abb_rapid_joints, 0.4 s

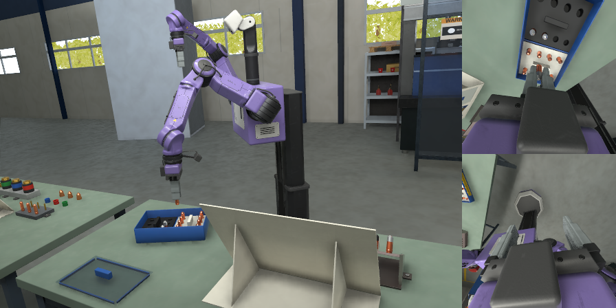R joints 170 41 55 88 34 -159 112, 353 -235 1441, 0 0 -100, 0 -100 0, 94. L joints 130 -17 -39 107 72 -57 -55, 469 401 1003, 3 2 -100, -17 -98 -2, 13. Torso joints 833. Base. Camera 481 1618 1478, -17 -95 -27, -98 20 -8
T_ROB_R: MoveAbsJ [169.8,40.5,55.1,88.1,34.4,-158.5,111.5], vmax, fine, tool0;
T_ROB_R: g_MoveTo 94.0;
T_ROB_L: MoveAbsJ [129.6,-16.9,-39.1,106.7,71.5,-56.9,-55.0], vmax, fine, tool0;
T_ROB_L: g_MoveTo 12.9;
Set_torso [833.5];
Set_base [0.0,0.0,0.0];

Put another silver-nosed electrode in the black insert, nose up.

T_ROB_R: MoveAbsJ [169.9,40.6,55.2,88.2,34.4,-158.5,111.6], vmax, fine, tool0;
T_ROB_L: MoveAbsJ [126.0,-11.6,-28.2,95.2,57.4,-52.7,-43.7], vmax, fine, tool0;
T_ROB_L: g_MoveTo 0.2;
